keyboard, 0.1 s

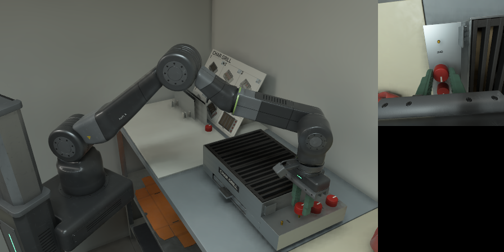R 289 632 687, 0 100 0, -44 0 90, 31. Base. Camera 1603, -1 48 87, 100 2 0

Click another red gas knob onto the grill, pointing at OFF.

> f2 x31
